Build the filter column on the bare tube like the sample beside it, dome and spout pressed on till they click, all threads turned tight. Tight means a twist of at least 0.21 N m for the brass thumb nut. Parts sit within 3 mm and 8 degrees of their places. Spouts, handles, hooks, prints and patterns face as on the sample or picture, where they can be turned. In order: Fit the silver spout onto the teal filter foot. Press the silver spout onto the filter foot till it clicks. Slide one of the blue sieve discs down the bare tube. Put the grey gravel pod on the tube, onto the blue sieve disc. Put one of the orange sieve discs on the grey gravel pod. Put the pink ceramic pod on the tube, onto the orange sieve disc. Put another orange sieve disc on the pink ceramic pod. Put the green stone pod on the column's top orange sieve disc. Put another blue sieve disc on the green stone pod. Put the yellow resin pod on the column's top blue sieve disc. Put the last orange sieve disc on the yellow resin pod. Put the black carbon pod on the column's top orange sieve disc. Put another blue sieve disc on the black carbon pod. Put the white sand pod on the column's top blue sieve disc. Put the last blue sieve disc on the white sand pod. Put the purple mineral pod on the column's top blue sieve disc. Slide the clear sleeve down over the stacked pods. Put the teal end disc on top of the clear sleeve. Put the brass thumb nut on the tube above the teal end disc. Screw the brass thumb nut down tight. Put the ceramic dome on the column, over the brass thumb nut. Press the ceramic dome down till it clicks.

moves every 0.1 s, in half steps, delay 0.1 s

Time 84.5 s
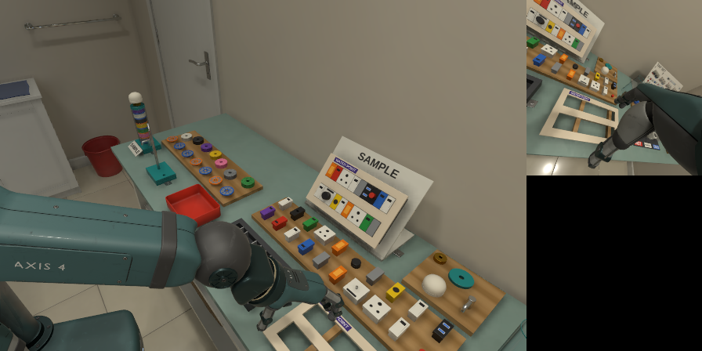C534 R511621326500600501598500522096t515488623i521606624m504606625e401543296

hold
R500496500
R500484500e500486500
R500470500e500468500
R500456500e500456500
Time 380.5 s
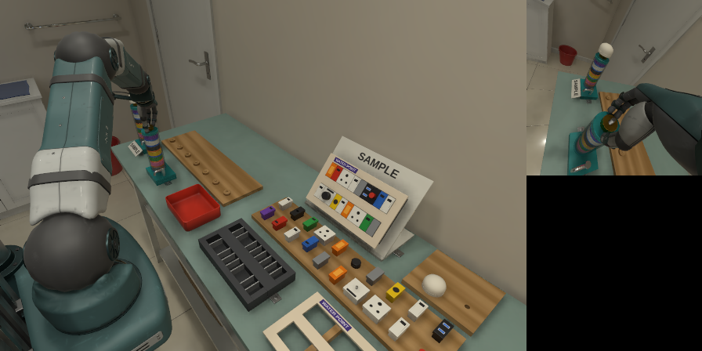C534 R396624511484599501506500600039t513519624i524574625m507573624e418537401

Ri500499500m500505501
Rt501501500m500501501
Rm500497500
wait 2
R500500500501498498500m500498500
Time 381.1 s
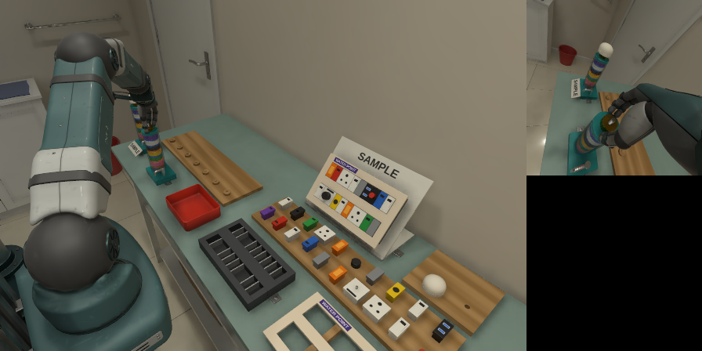C534 R396624511484599501506500600040t515520624i524574625m507576626e418537401

R498500499503488493500m500497500
R496500499504478484500
R494500498503474480500
R494500498503472480500m500498499
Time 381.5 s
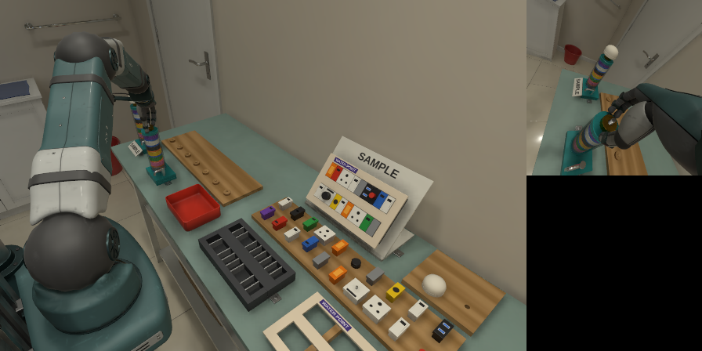C534 R396624511493600501493498600039t515520624i524574625m507574626e418537401

R494500498504472478500
R496498499506470479500m500501500
R496498499506470479500
R497500497503472480500
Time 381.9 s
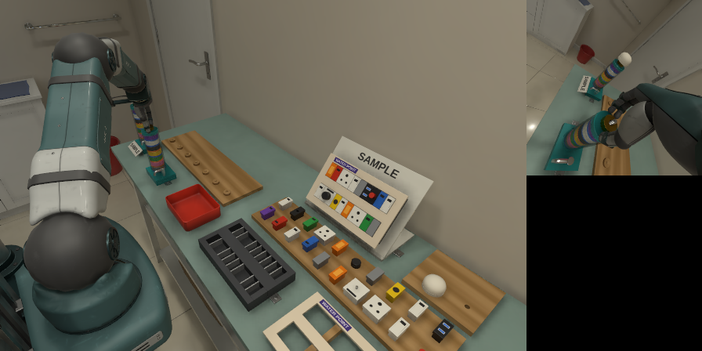C534 R395624511506600504474497597038t515520624i524574625m507573625e417537401

R495500496503472480500
R494500498504474482500
R496500499504484489500
hold
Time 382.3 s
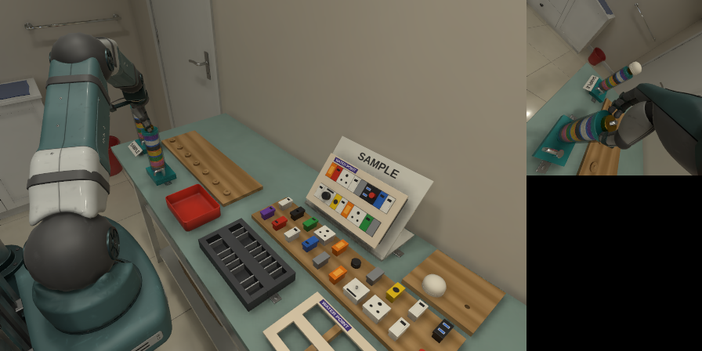C534 R395624510519598510456500590039t515520624i524574625m507574625e416537401

hold
Rt500506500i500494500m500494500
Rt500512500i500488500m500488500
Rt500512500i500488500m500488500
